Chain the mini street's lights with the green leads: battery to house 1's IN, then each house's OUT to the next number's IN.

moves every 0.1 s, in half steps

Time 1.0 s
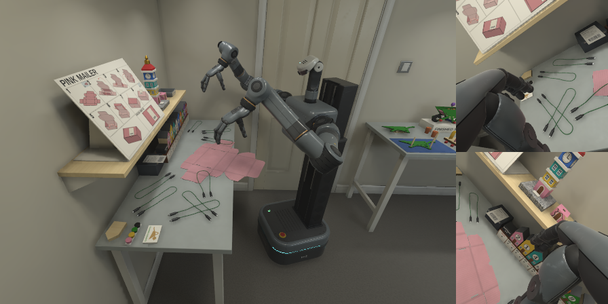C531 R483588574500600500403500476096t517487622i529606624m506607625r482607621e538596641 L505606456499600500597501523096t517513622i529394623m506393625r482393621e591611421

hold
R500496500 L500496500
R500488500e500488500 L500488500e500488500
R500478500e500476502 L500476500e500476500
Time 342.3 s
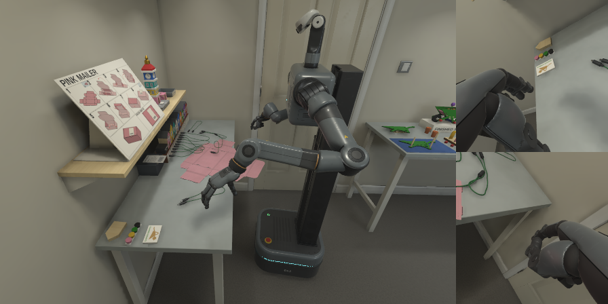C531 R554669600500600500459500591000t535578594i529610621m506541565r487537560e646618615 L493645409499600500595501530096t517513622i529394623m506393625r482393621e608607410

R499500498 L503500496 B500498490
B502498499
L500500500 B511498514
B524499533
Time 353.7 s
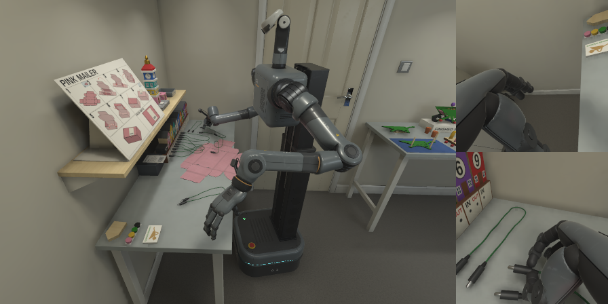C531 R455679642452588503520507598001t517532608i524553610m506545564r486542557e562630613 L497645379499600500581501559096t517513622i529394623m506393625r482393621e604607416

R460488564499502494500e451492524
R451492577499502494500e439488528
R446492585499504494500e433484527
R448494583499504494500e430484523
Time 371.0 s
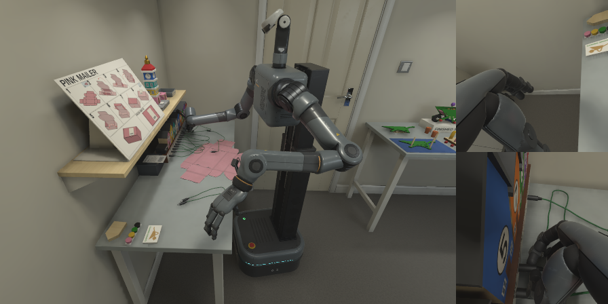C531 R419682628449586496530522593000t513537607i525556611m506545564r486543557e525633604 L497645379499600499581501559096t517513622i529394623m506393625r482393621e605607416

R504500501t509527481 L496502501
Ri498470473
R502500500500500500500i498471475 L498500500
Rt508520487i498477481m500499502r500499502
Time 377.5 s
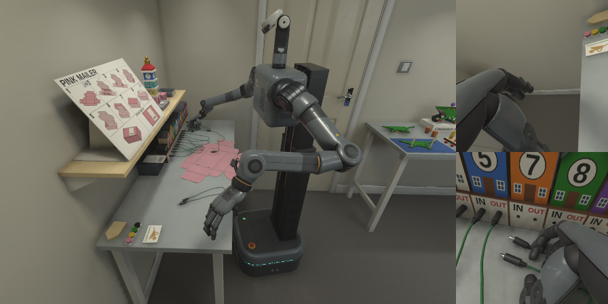C531 R435689647496588452402507520011t518527607i526565609m506544575r487541567e536608636 L497645379499600500581501559096t517513622i529394623m506393625r482393621e604607416

hold
Rt499500501
hold
Rr500499499
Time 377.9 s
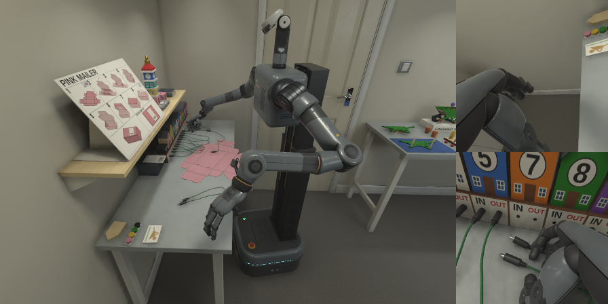C531 R435689647496588452402507520011t518527607i526565609m506544575r487541567e536608636 L497645379499600500581501559096t517513622i529394623m506393625r482393621e604607416

hold
hold
R500502500i500501501
R502496500t498500502
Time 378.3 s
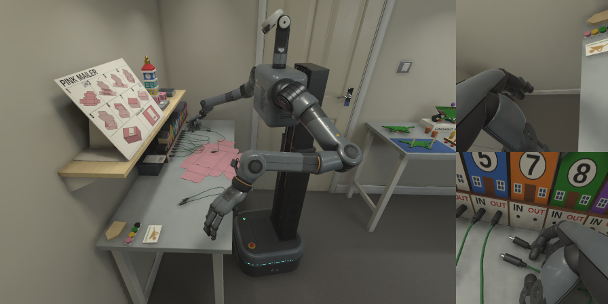C531 R435689647496588452402507520011t518527607i526566609m506544575r487540566e536608636 L497645379499600500581501559096t517513622i529394623m506393625r482393621e604607416

R499496494r500501501
R496498486t499500501
R496500482
R496500482
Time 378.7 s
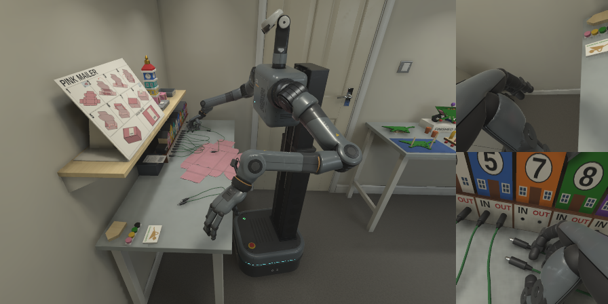C531 R435688644496588452402507520011t516527609i526566610m506544575r487541567e536608636 L497645379499600500581501559096t517513622i529394623m506393625r482393621e604607416

R496500484i500500499
R496502484t501500499e499494504
R499504490
R499506496
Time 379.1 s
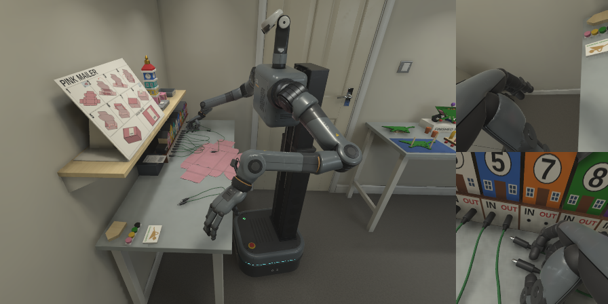C531 R434689641497588452402507520011t517528608i526566609m506544575r487541567e536607637 L497645379499600500581501559096t517513622i529394623m506393625r482393621e604607416

R500506500
Rt500499500
hold
Rt500502501i500498501
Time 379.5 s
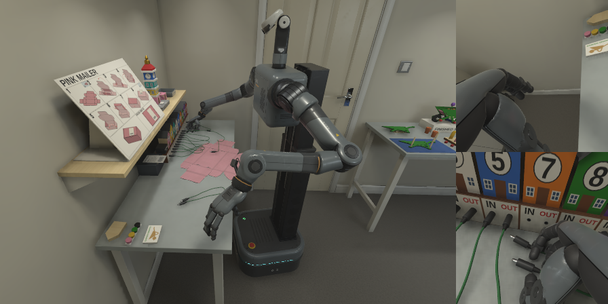C531 R434689641496588452402507520011t518527607i526566609m506544575r487541567e536607637 L497645379499600500581501559096t517513622i529394623m506393625r482393621e604607416

Rt500504501i500496501
R500504500i500495500
Ri499494499
Rt499502500i499494499
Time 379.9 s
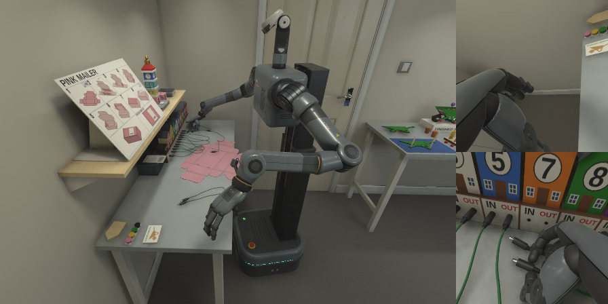C531 R434689641496588452402507520004t518531607i525560609m506544575r487541567e536607637 L497645379499600500581501559096t517513622i529394623m506393625r482393621e604607416

hold
Rt499502500i500495500
Rt499500500i500500501
Ri500498499m500500499r500500499
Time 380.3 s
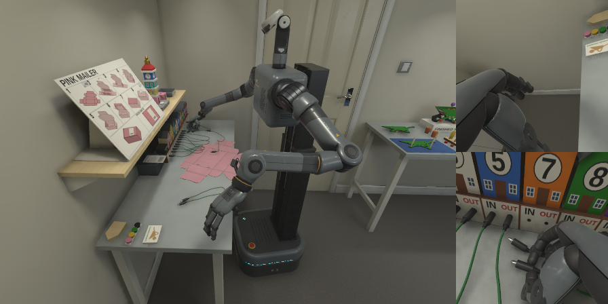C531 R434689641496588452402507520002t518532607i525557609m506544575r487541567e536607637 L497645379499600500581501559096t517513622i529394623m506393625r482393621e604607416

Rt500503499i500496498m500500497r500500497
hold
R500502502m500500497r500500497
R500496502t500503500i500496499m500500497r500500497
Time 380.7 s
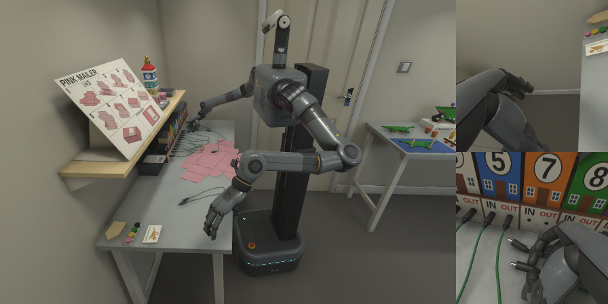C531 R434689641496588452402507520001t518532607i525555609m506544572r487541564e536607637 L497645379499600500581501559096t517513622i529394623m506393625r482393621e604607416

R500490502m500500497r500500497
R500482500m500500497r500500497
R500480500i500497499m500500497
R500482500r500501499
